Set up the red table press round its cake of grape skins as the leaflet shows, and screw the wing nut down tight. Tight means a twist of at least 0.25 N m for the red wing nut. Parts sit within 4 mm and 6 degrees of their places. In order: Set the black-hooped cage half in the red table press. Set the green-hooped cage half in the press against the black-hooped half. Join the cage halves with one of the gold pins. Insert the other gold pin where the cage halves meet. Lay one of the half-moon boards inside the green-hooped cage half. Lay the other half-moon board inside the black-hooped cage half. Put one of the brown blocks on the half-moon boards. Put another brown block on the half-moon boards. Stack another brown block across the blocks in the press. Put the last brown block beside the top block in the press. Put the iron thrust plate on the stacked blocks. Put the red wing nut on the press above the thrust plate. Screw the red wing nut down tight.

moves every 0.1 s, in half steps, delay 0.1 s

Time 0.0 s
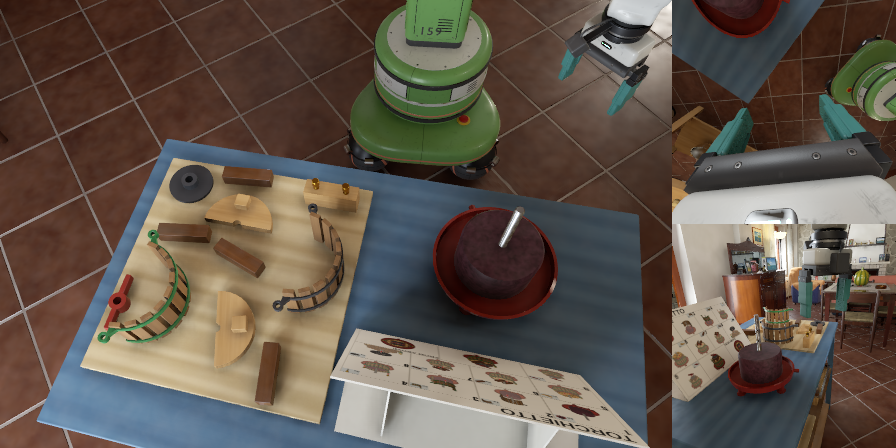C563 R596684401500600497440502580094e637644472

hold
B500497503
B500491510
B501482520
B502473531
B502464540
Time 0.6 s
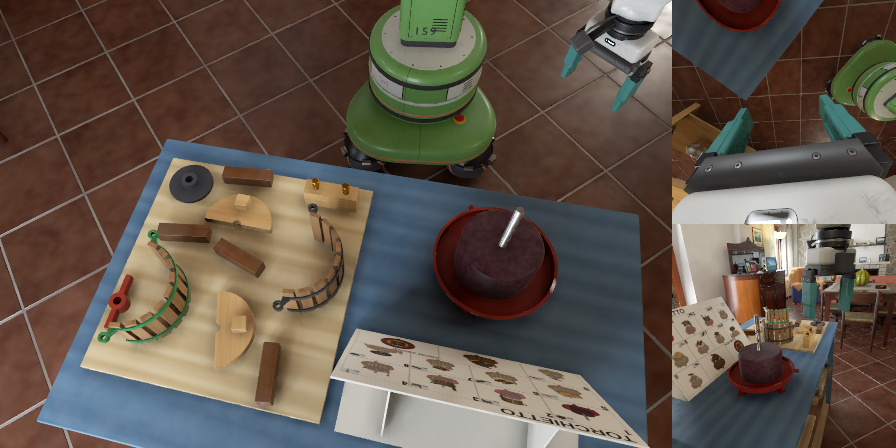C563 R598684403500600497437502577094e636644475

B503456548
B504450556
B504445563
B505440568
B506436571
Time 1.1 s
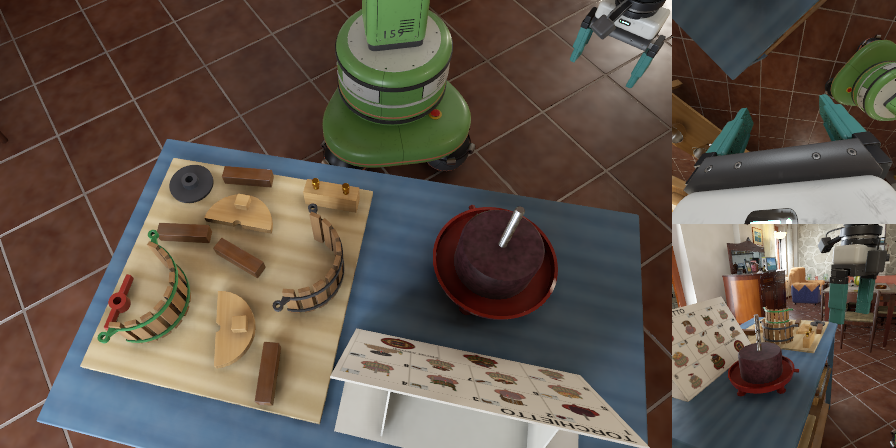C563 R605684416500600497422502562094e629644492

R498500499 B506433574
B506433575
B506433575
B506435573
B506438570
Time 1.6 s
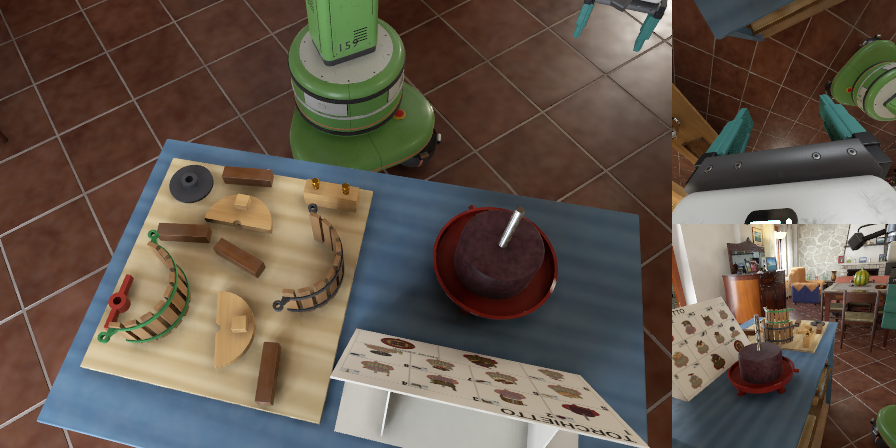C563 R611684434501600498407502538094e612644514

B505442565
B504447559
B503453552
B503461545
B502469536
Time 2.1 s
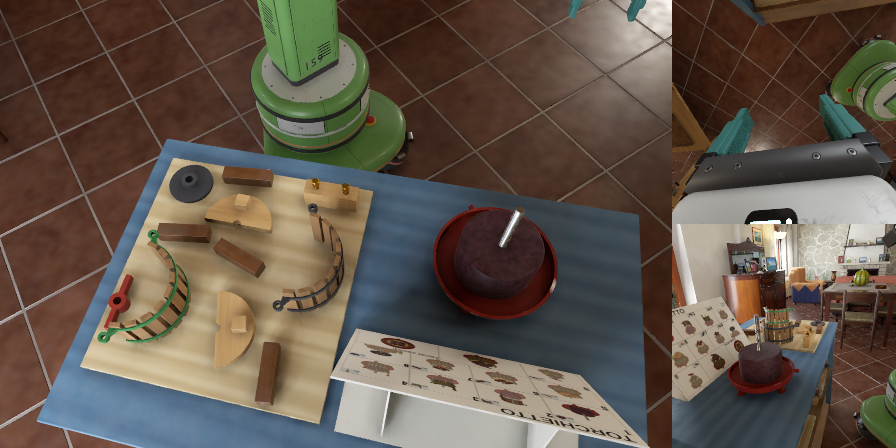C563 R612684449502600498401502515094e593644528

B501477526
B500486515
hold
hold
hold
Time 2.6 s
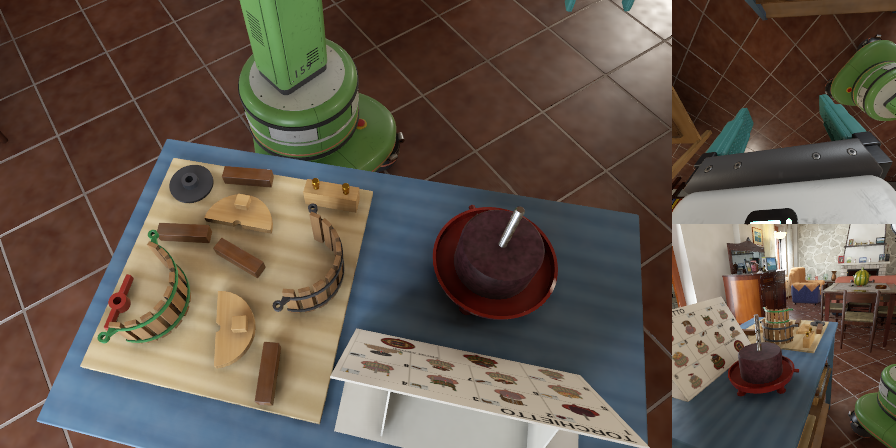C563 R611684454502600498400502509094e586644532

hold
R497500498500504500500
R493500493499510502500
R488498485501514503500
R484498480501520503500
R478498476501528503500
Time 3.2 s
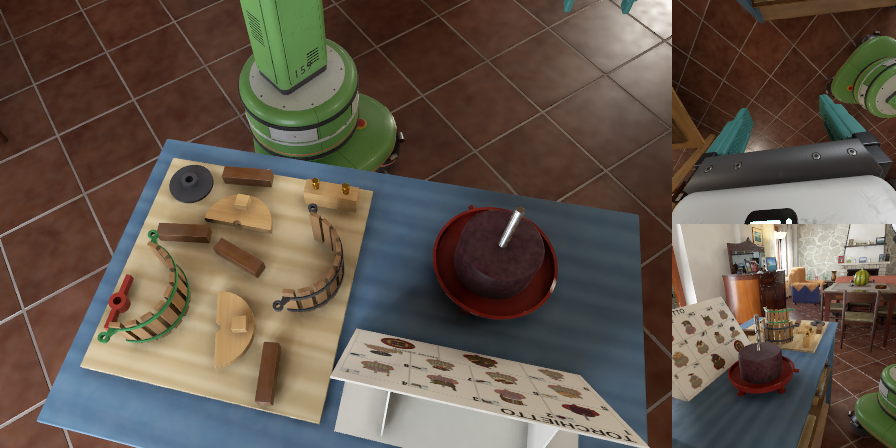C563 R610684453501600498401501515094e587644531

R473498472499534504500
R468498469499538504500
R463498466500544507500e519494472
R458496462500550507500e521492468
R453496462499556509500e521494464
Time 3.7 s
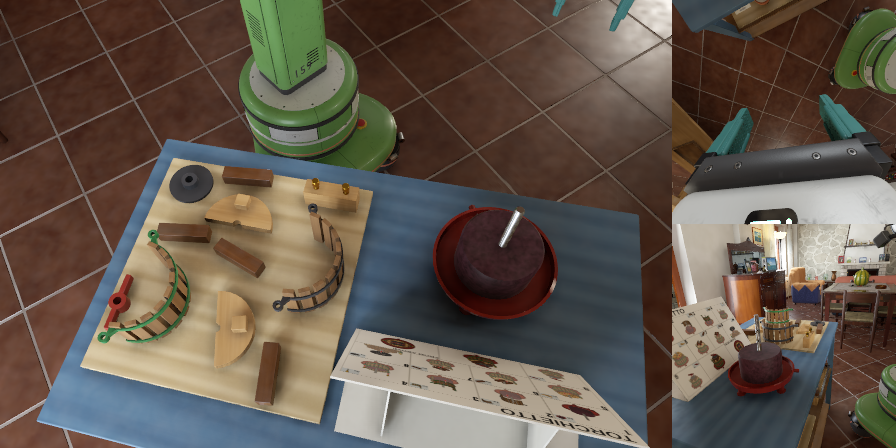C563 R602683445496600498411497546094e591644525

R447496460499560509500e522496459
R443494460499566509500e524494453
R438494459498570511500e524494446
R435496460498574511500e523498443
R433496460498578511500e523496436
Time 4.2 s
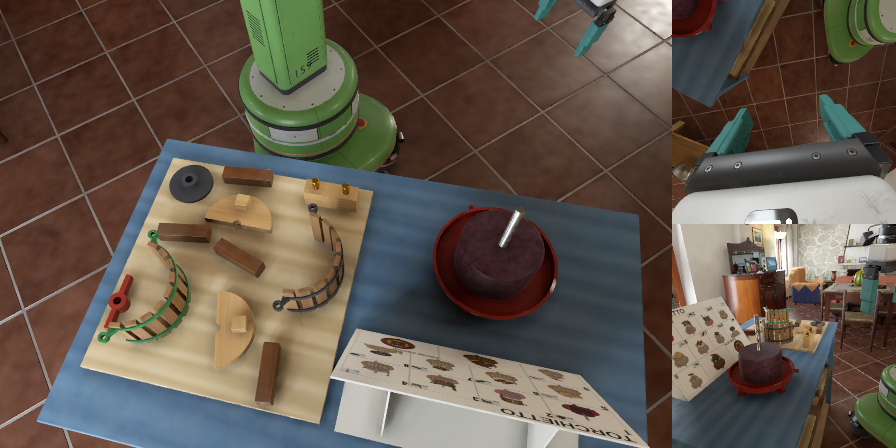C563 R588682434488599502452492587094e597642513

R429496463498584513500e523492429
R427496461498588513500e522486419
R428500460499590512500e521484411
R429502458502592508500e518480400
R435506457501592506500e511476390
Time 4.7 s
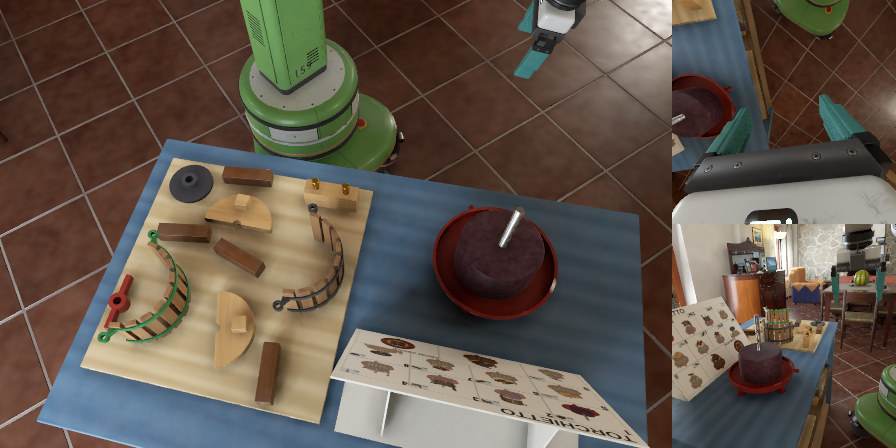C563 R569682423483598514529492595094e604639493

R440508456502588501500e505474388
R447510453503582499500e497472388
R448512451505580496500e489470382
R449512450504578493500e480468381
R449510450504578493500e470464382
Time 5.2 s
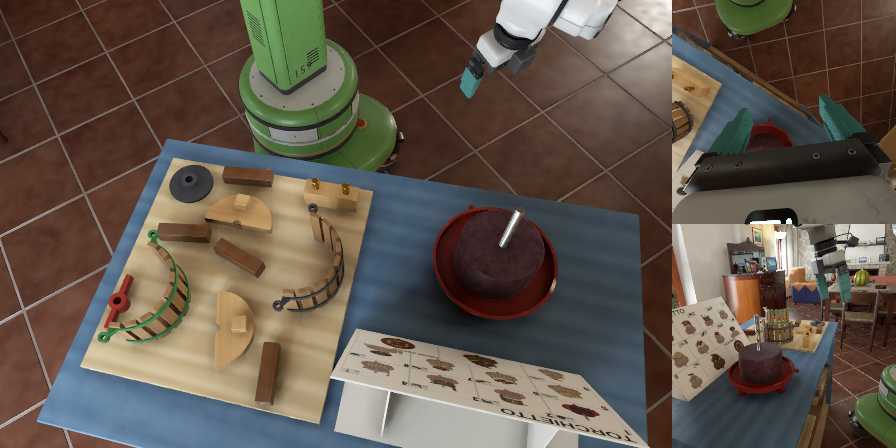C563 R554684411499597525589490544094e604632462

R448508451504576493500e464462388
R447508453506576492500e453460390
R443506455507576490500e447460395
R440504456507576490500e439462400
R440500456508574491500e430462406
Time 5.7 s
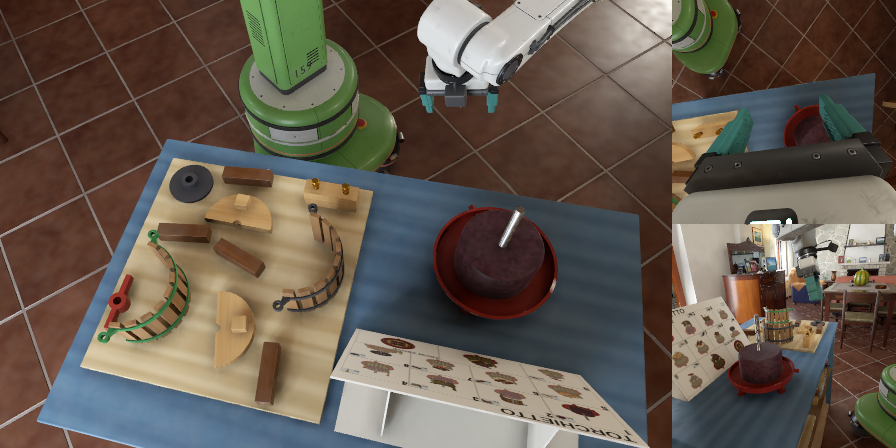C563 R539687398524594522595482474094e593622431

R438500456509572489500e427464411
R435500460509572487500e423468418
R433496463509570487500e417464426
R434496466509568487500e413466435
R433494468509564487500e410466443
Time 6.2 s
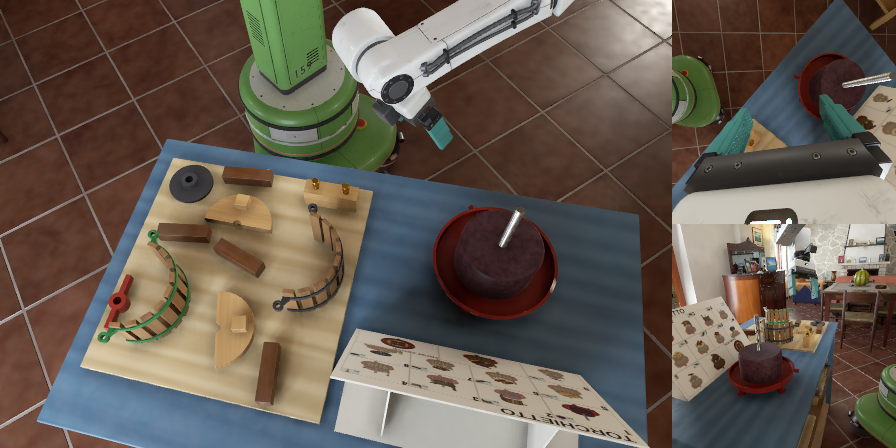C563 R522687387545589506554478419094e572613408

R432492472507562486500e410470450
R433490475507560486500e412470459
R433488478507556486500e414468467
R432488479505552484500e418472472
R434488483505550484500e419476478
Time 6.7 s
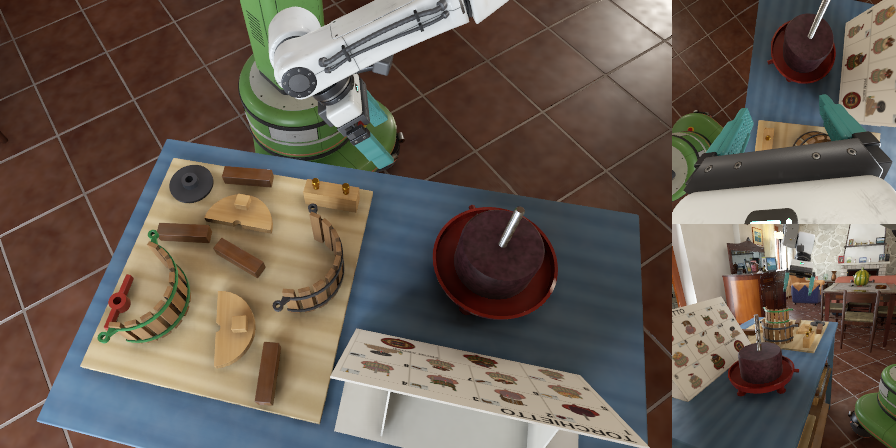C563 R504685379554583484498482402094e548604395

R438488485505546484500e424476484
R443488489505542484500e428478489
R443488491504540486500e433480492
R447486494502536487500e438482495
R453488495502532487500e446484498
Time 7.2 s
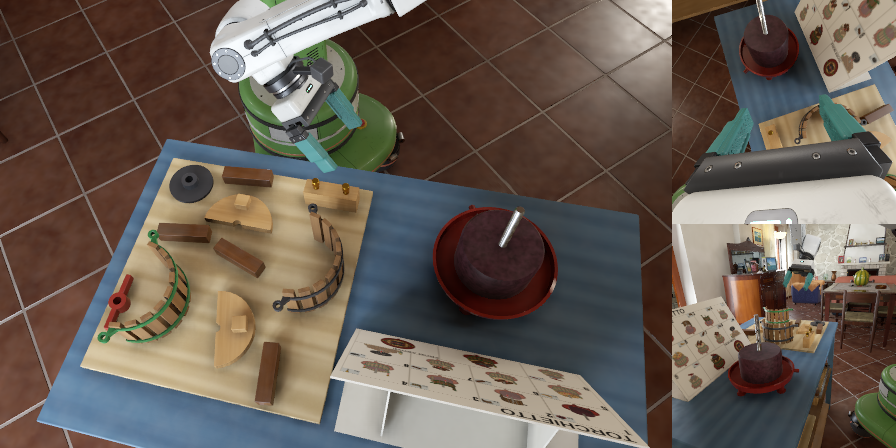C563 R488682376555576465456491411094e528598391

R459490497502528489500e454486501
R463490497502524489500e458486501
R468492498501520491500e466488501
R472492498502516494500e472492503
R480494501501512496500e482494502
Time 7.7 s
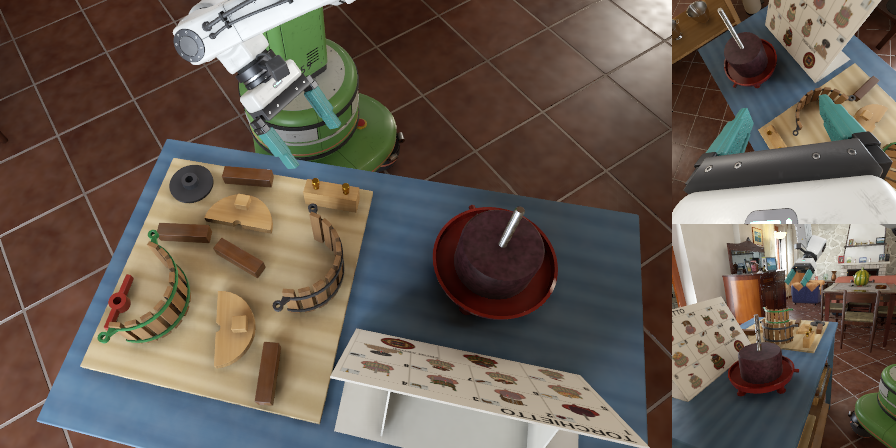C563 R477679375552571452434498425094e515594391

R487496501499508497500e484498502
R493498500499504497500e493496500
hold
hold
R500502500500500500460
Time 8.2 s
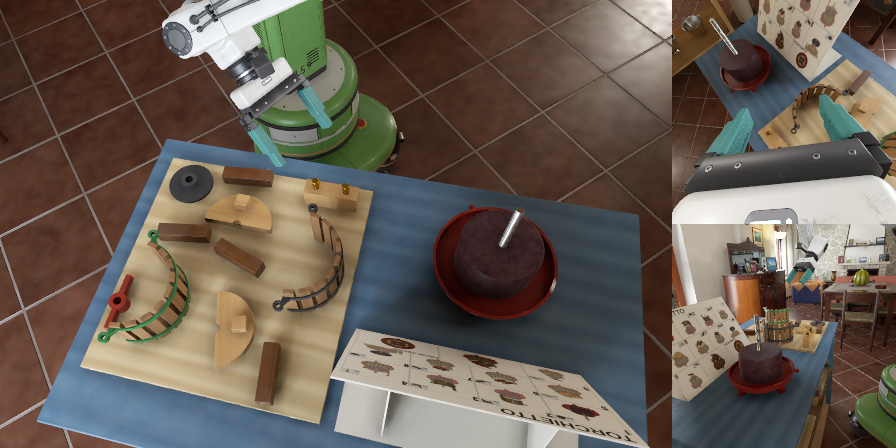C563 R474678374551569449429500429094e512593391

R501520498500500500460
R502544494500500500460
R502570489500502500500
R502590489502504501460e484558485
R503600488502504501460
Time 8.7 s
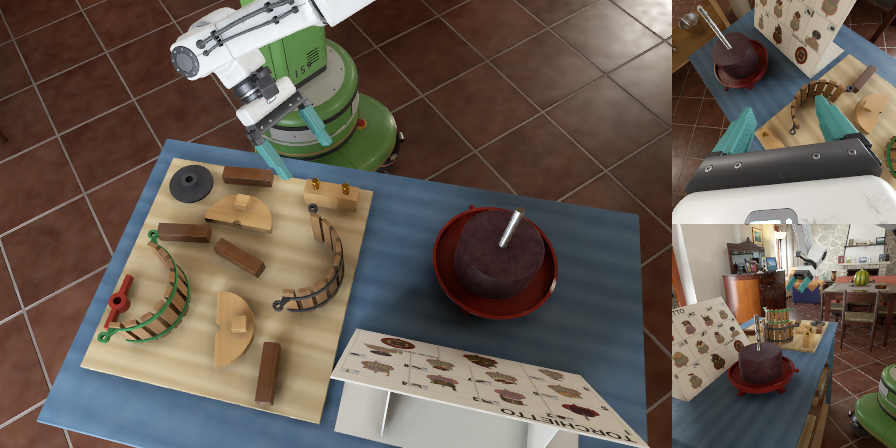C563 R474690373551569449429500430079e511600389

R502600487499502502460
R502600487499502502464
R503594488500504500500e483566493
R503574492
R501550496
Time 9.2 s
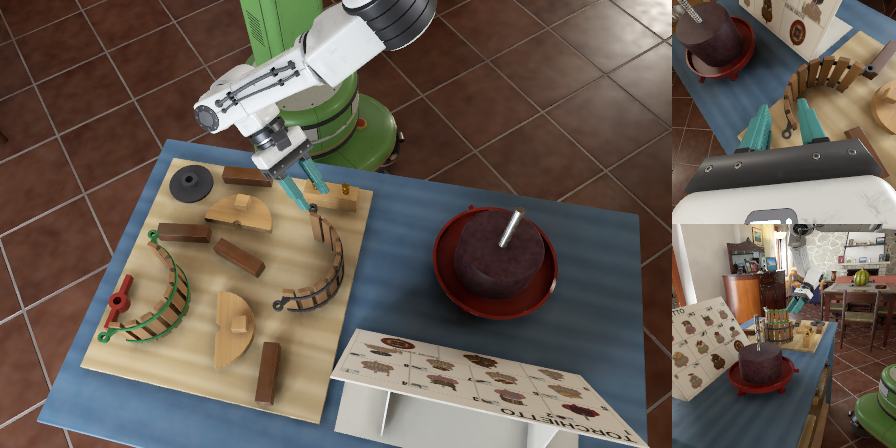C563 R475716369550569448427500432034e506619386

R501526498
hold
hold
R500498500
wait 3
R508510491
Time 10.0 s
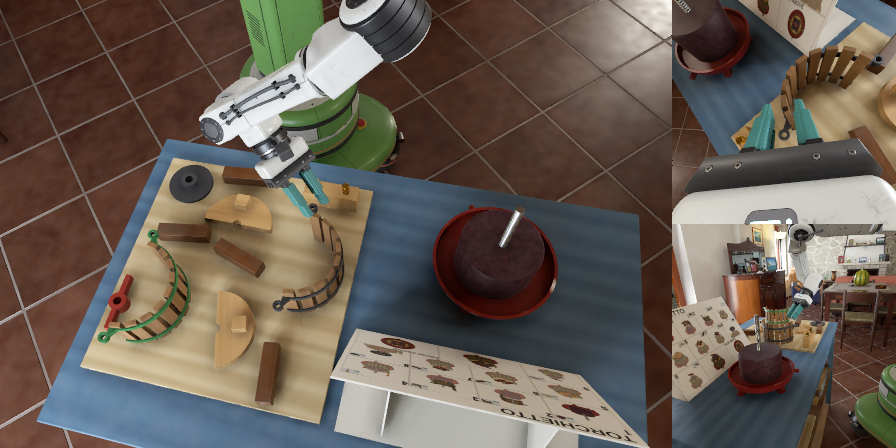C563 R475721369549570448427500432030e505624385

R518520483
R520526480
R518526481
R517524482
R514520486499502502470
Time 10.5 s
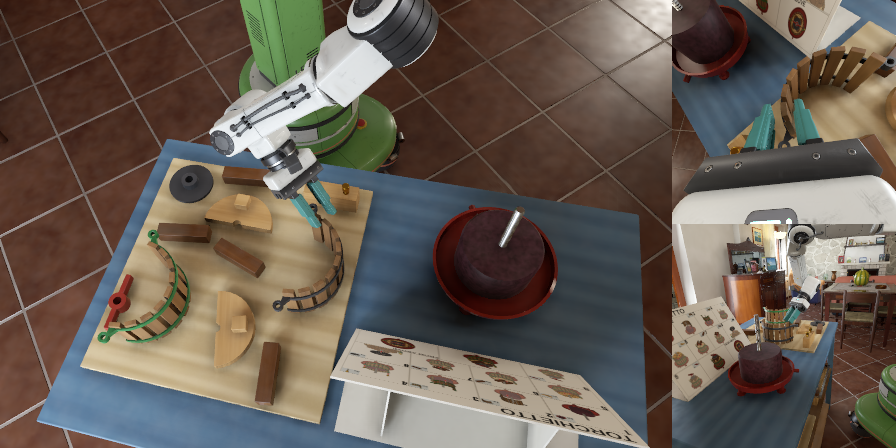C563 R479726365549570448427500432030e508627385

R508512491e517512499
R505504496500500500500e510506499
Re503500499
hold
hold
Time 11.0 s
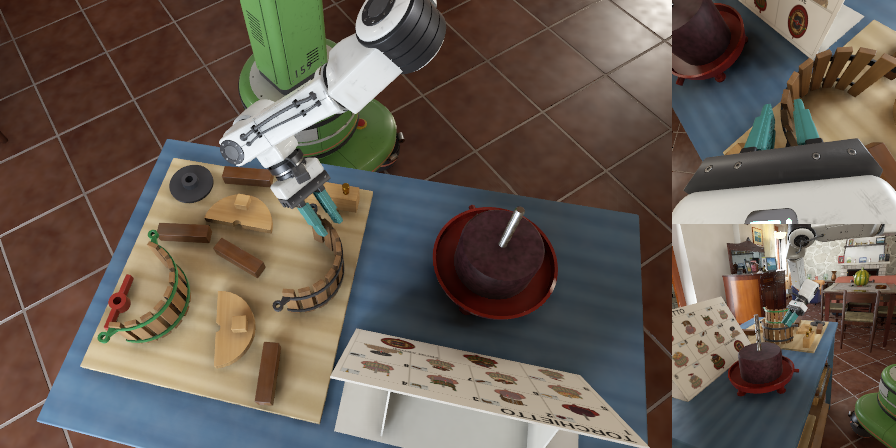C563 R481729363549570447427500432025e510629385

hold
hold
hold
R500474500
R504446498500502500500
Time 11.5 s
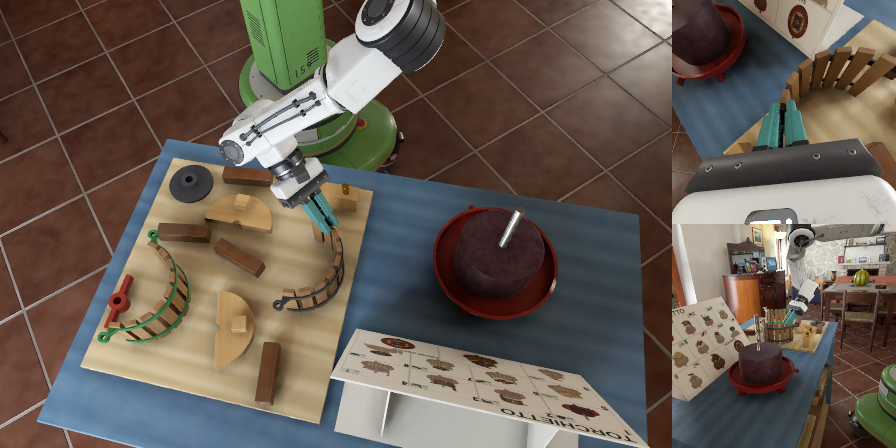C563 R481729363549570447427500432010e510629385

R512418486497508501500
R524406475498516499500e543412507
R540412457495526497500e561408514
R556426444493534496500e589432521
R570444434491536496500e614458527
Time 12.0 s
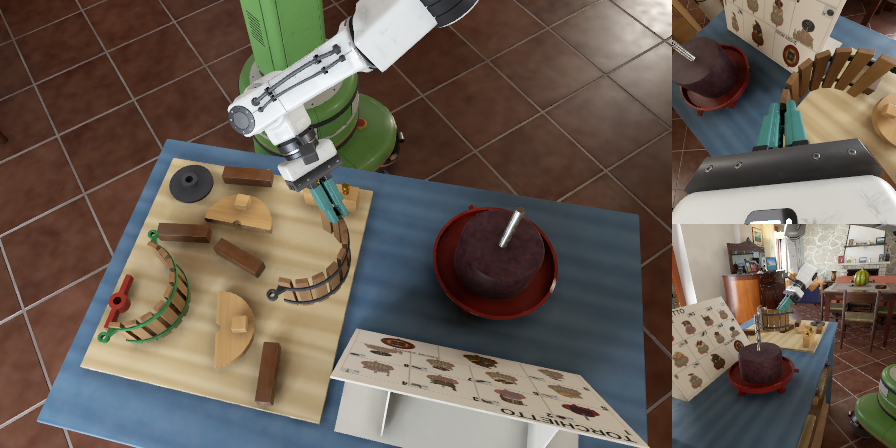C563 R488708356540569440417500445010e521611387

R576456428487536494500e618478532
R579468428484536495500e618492539
R581476429484534495500e607490544
R586480432485532497500e609504553
R587482433487530498500
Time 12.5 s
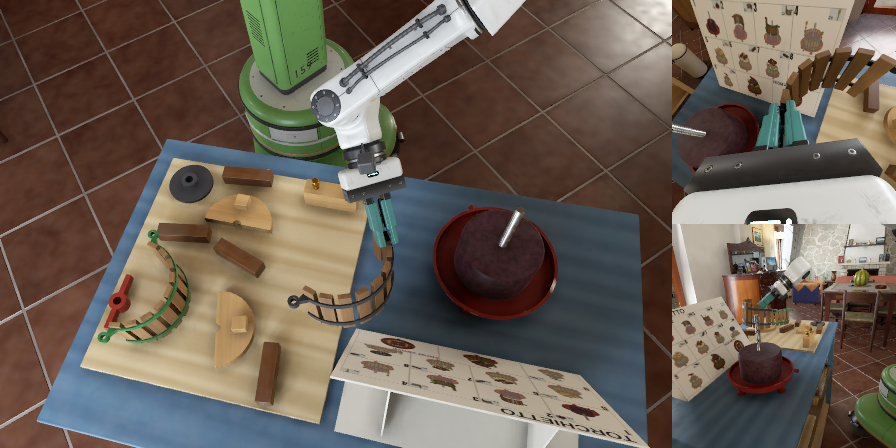C563 R508698337520560422403500475010e551604396

R591486438488528499500
R591488442491528499500e585504563
R597490451494526501500
R602492457496524502500
R601496466502524501500
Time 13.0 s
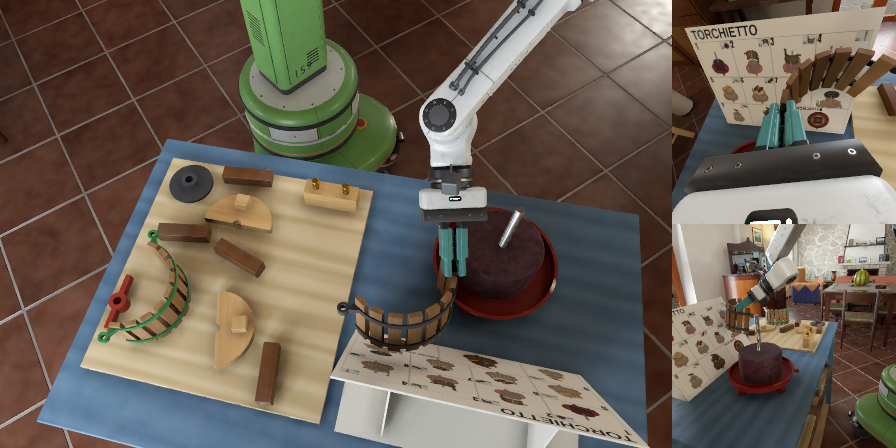C563 R533695322499554416400500501010e574604412

R606502474506522499500
R607506480508520498500
R607512487510518499500
R608518490513516499500
R603526496513514499500
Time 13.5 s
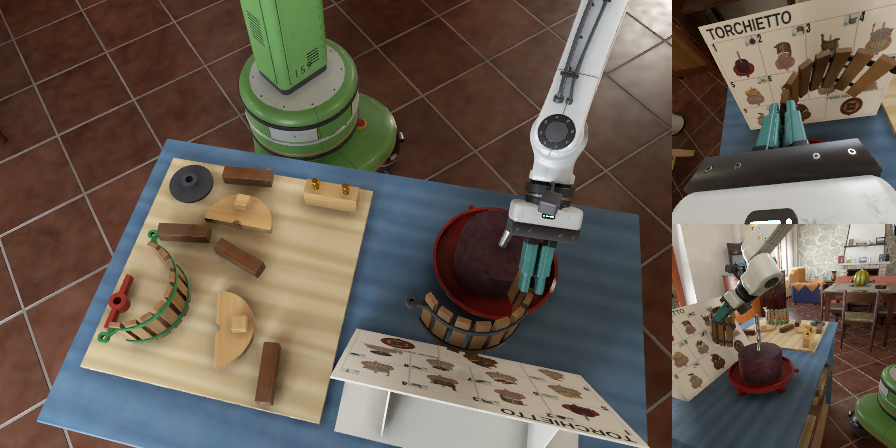C563 R562697316483561422402500522010e580601419

R585534516511514498500
R568542542508512498500
R539546569508510498500
R514544584506508499500
R499534578503506499500
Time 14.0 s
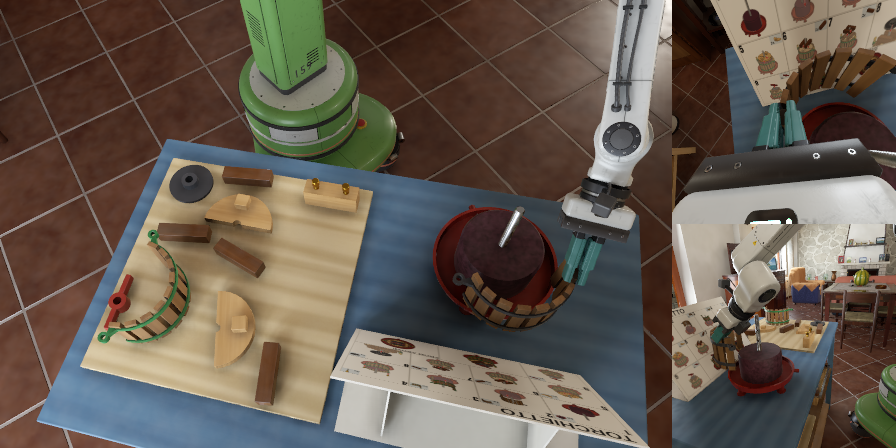C563 R580708326476569432406500533010e585607423

R495522559502504501500
R495510530501504503500
hold
hold
hold
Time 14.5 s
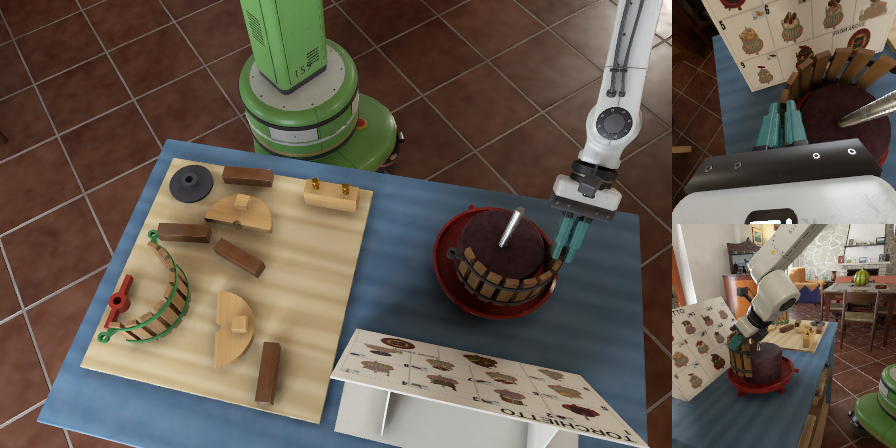C563 R579713336474570433407500536010e590608431

hold
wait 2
R496512509
R496526517
R497532519
R496528517
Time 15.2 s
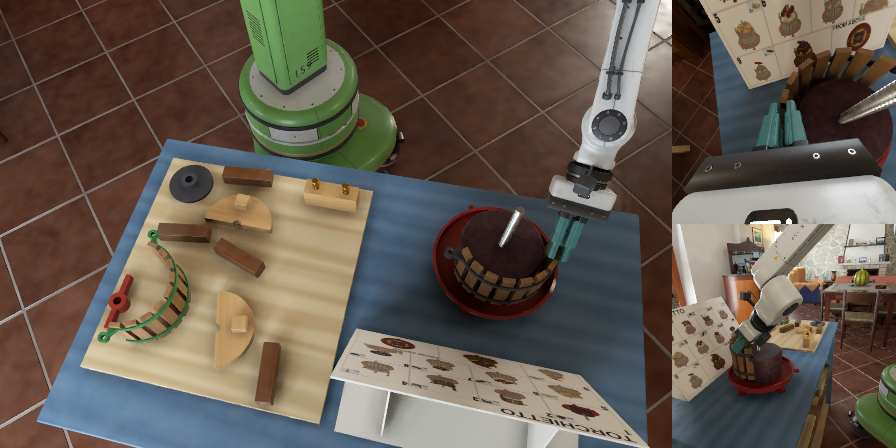C563 R579717338474570433407500536010e591610431

R497524512
R498518506
R499508502
hold
hold
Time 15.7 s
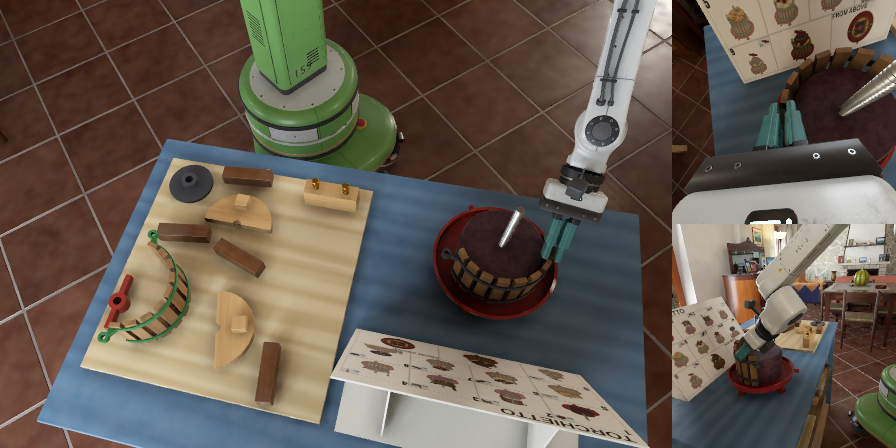C563 R579722340474569433407500536010e593615433

hold
hold
R500500500500500500515
hold
hold
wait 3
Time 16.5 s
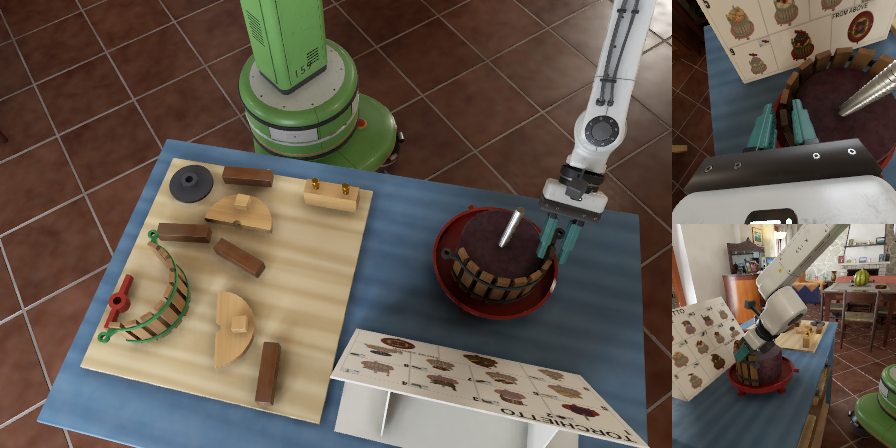C563 R579722340474569433407500536025e593615433

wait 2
R505482518
R512464537500500500505
R510448554
R494444563
R464454562500498500500
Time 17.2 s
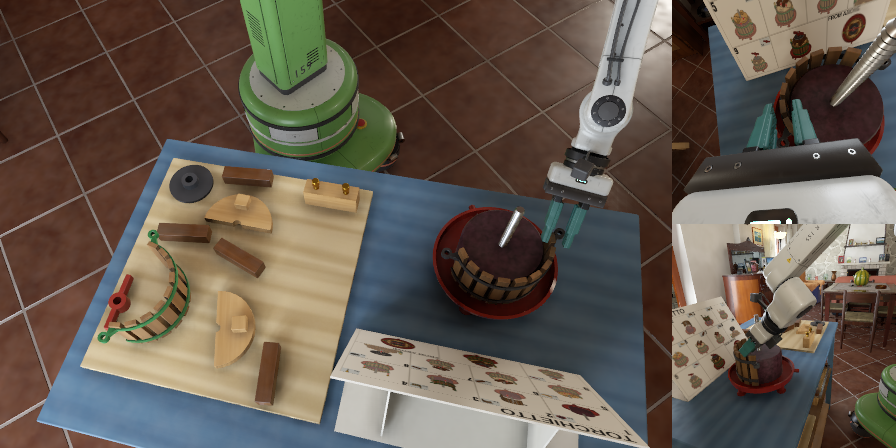C563 R580715347474569433407500536025e595609439

R431474553
R408494538
R399508527
R392516518502498501500
R391520512
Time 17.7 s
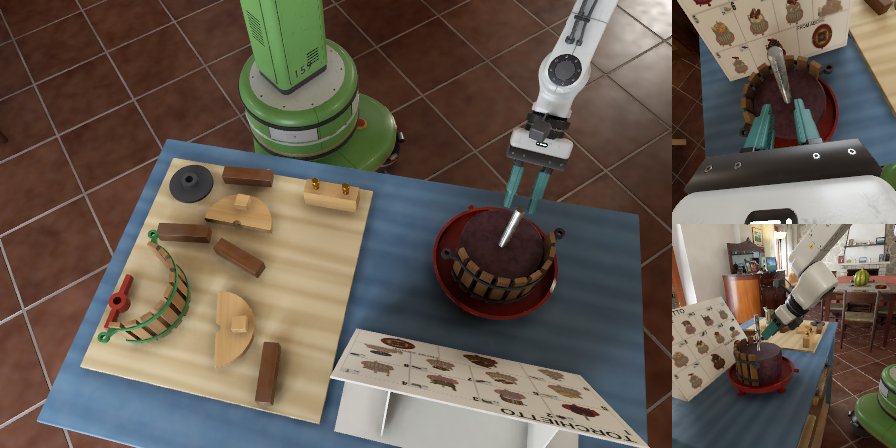C563 R562710360475569433406500535030e595601444

R392520508e486532452
R392520503501498498500e484538448
R392516500e476542441
R390512499e470540437
R390506499500498500500e460534430
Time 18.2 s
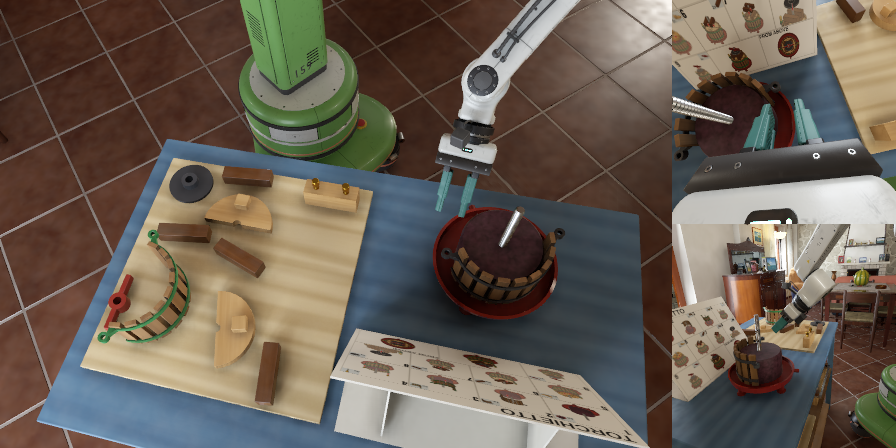C563 R533715361477570433406500533030e591609431

R390500497e452528428
R391492495e447528431
R391488498500498500500
R392486500
R392484503
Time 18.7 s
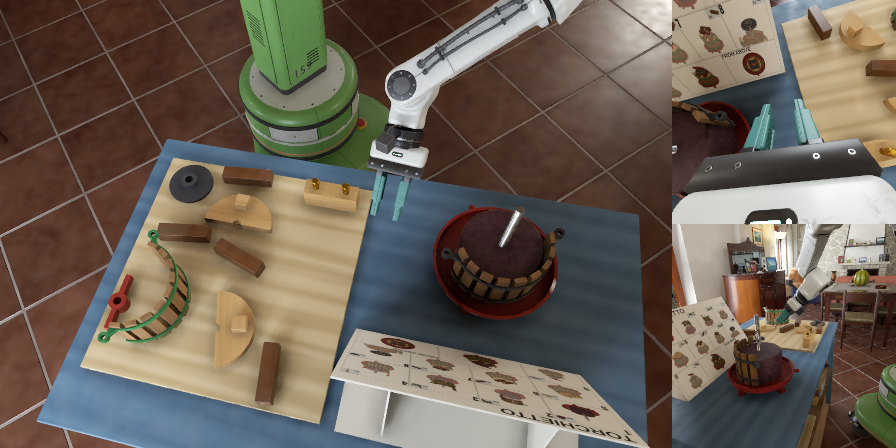C563 R504715361478570433405500531030e578617413

R392486508497498501500
R390490514
R391496517499498502500
R393498513497498501500
R392502508497498501500
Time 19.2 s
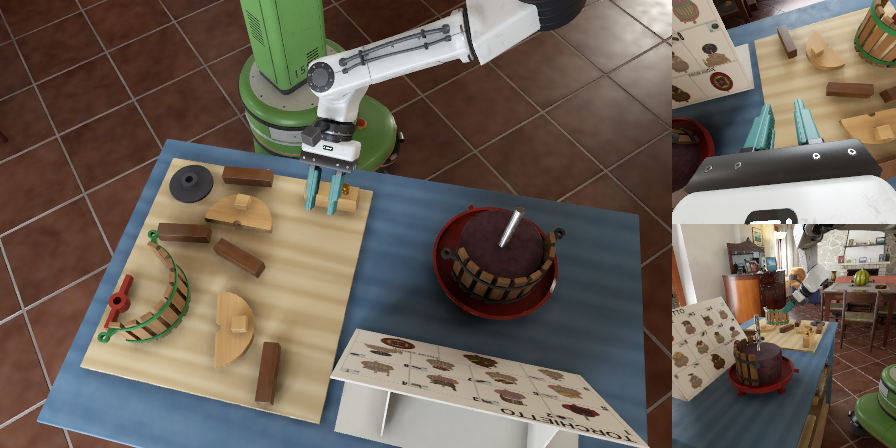C563 R474712363478570432405500530030e558626397

R390504499497498501500
R391508490496498502500
R393508480
R396508469497498501500e398520483
R399510460496498499500
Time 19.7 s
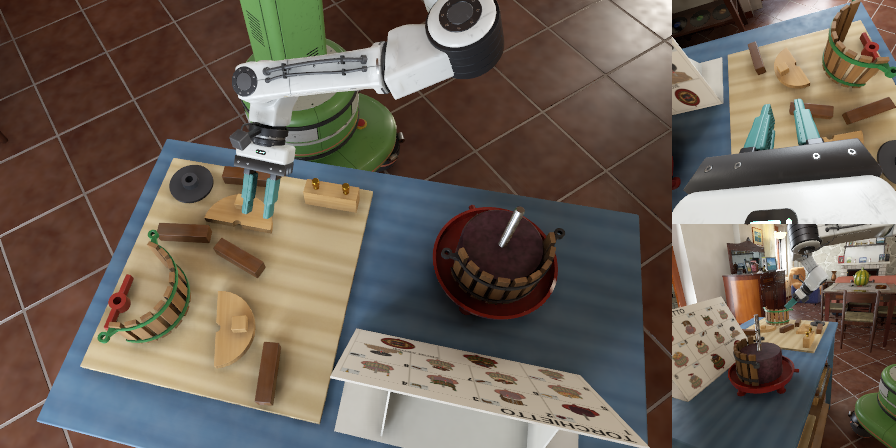C563 R445713362479568429404500528030e531637388

R401512454496500502500
R406512450496500502500
R413510447
R423510447497498501500
R437508451
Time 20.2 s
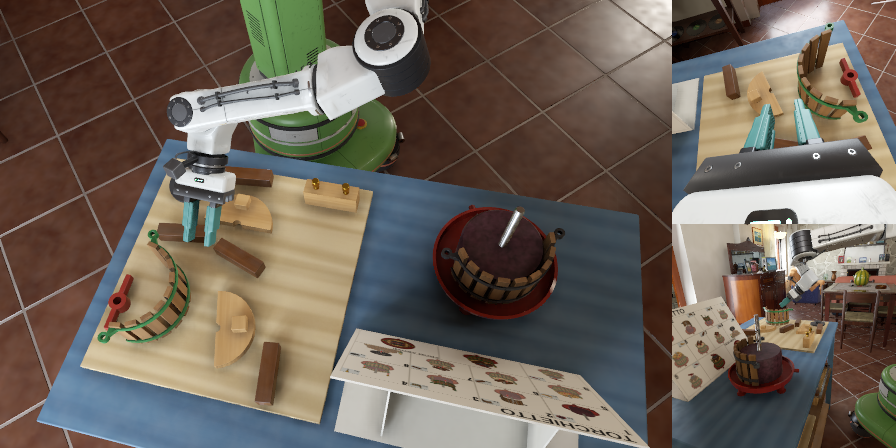C563 R419717349480566427404500527030e506642387

R452506461
R472502477
hold
hold
hold
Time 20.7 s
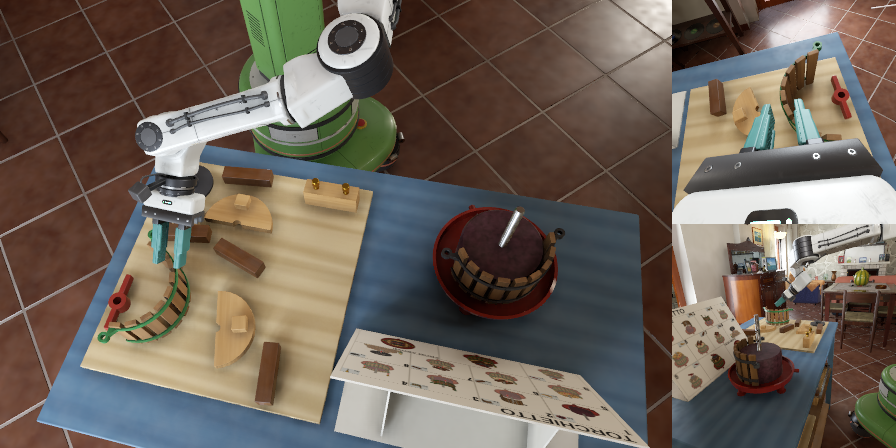C563 R408718341481565426403500526030e495645389

hold
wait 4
R501498498
hold
hold
hold
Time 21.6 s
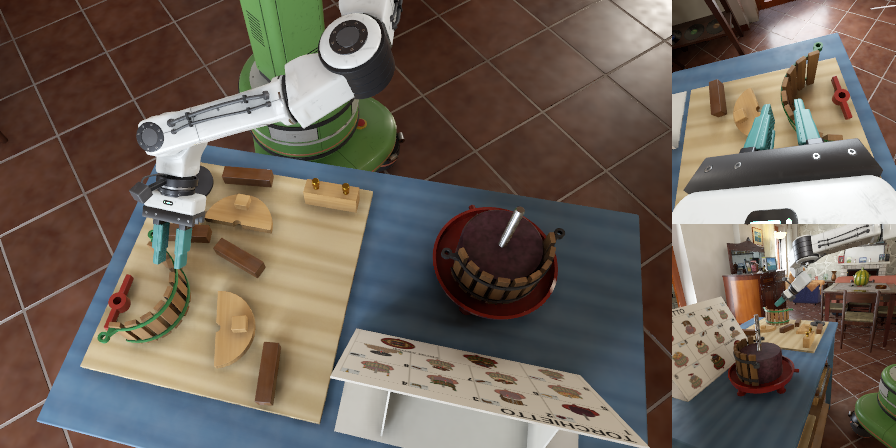C563 R409718341480565426403500526030e496645389

R496510488e492500502
R493520474
R492526466499502502500
R492528466
R492526468
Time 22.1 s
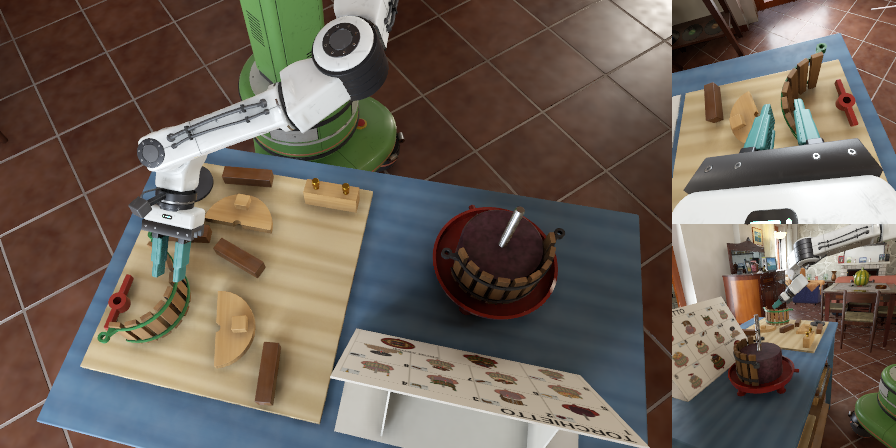C563 R407723335480564426404500527030e494647389

R493522471
R492520476
R493518481500500500470
R496510488
R499504494
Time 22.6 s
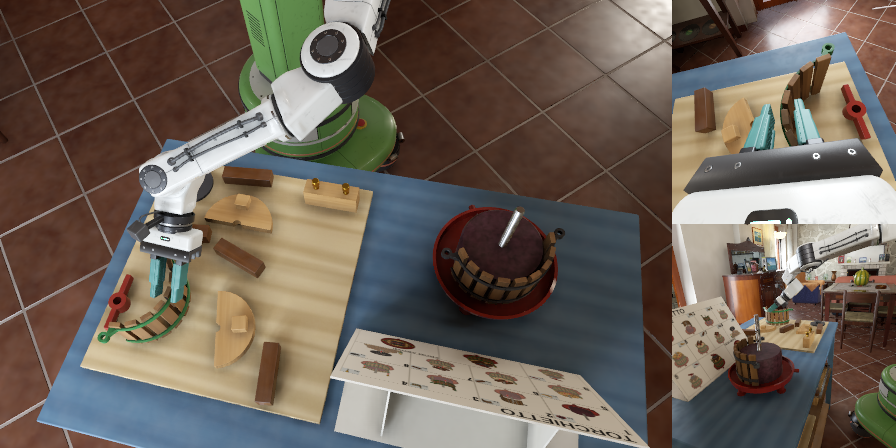C563 R406728328480564426404500527030e489651392

hold
hold
hold
hold
hold
hold
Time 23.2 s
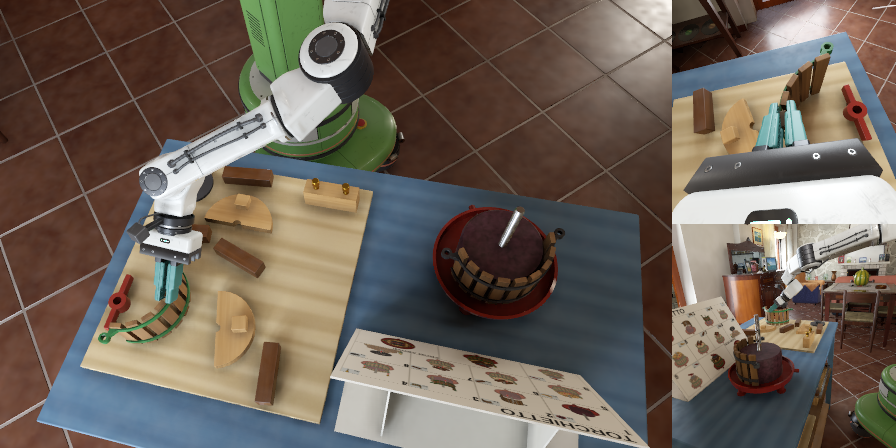C563 R405729328479564426404500527010e488651392

R502476501
R504448501498498499500
R508418503499494502500
R517404507500488500500e524440482
R535400516502480501500e524436482
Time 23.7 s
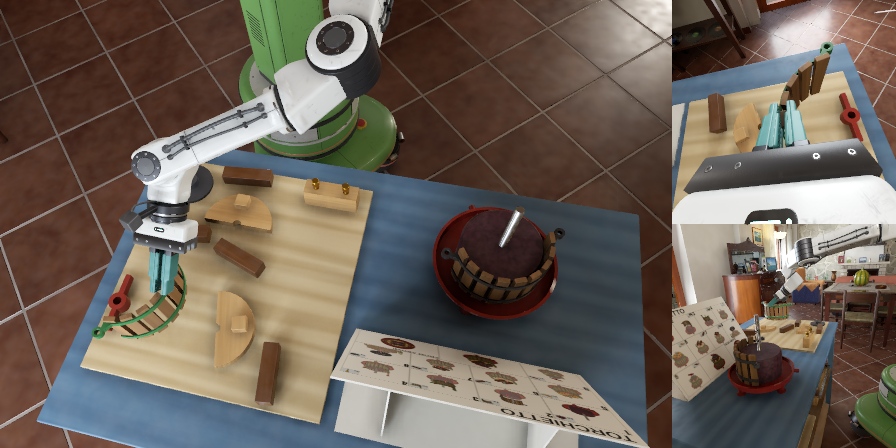C563 R407717329482564426403500524010e491646390

R549406523504472501500e529440485
R565420529507466500500
R574434532509464501500
R583452538512464501500
R588462541513464502500
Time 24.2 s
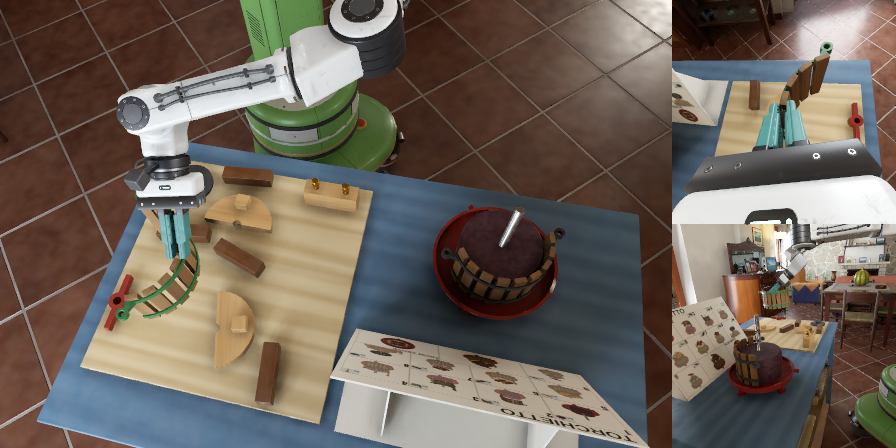C563 R423696336502569427400500497010e500632386

R588472544515464503500e548482496
R590478545517464504500e555484496
R592486546518464505500e562492498
R593488547518466505500e567498501
R592490549517466507500e572502504
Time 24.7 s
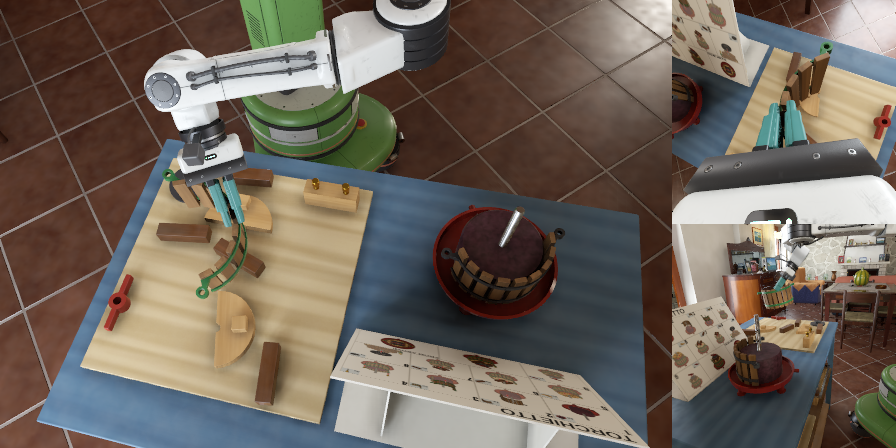C563 R447690348521579442406500465010e514628385

R594492550516466508500e577502507
R596494551515464510500e579486511
R597496552513464509500
R599498553512464508500
R601504554510466507500
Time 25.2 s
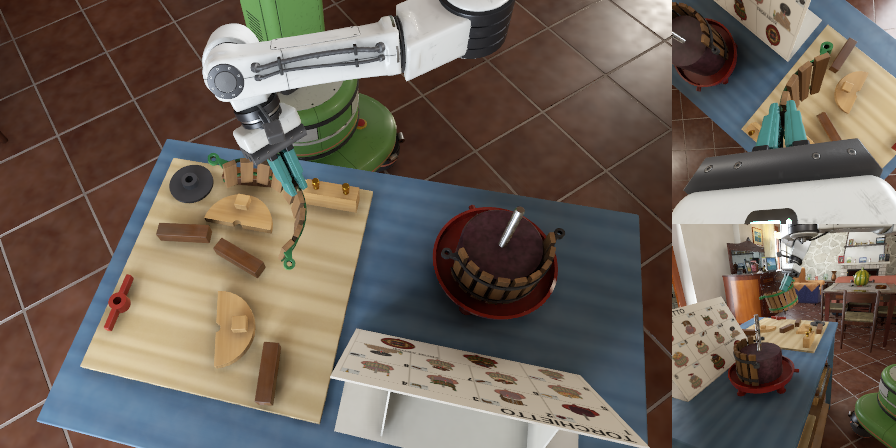C563 R472688361530587462421499438010e534626388

R602502553506466506500
R602502553502466504500
R603506551500466500500
R601508550498468496500
R601512550497468493500
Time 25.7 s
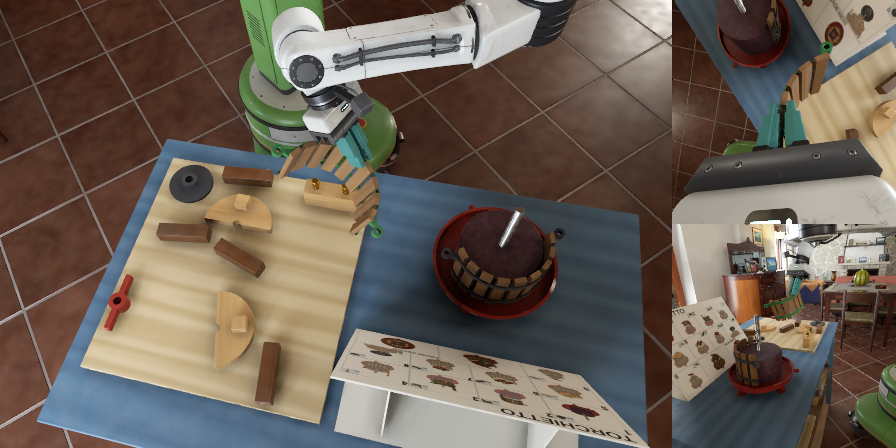C563 R499690375537589474444499417010e558631397

R601514550497470491500e547394534
R601516550494470487500e523348523
R604514549493470486500e517394528
R603522551494470484500e523458530
R602516548493472481500e531480530
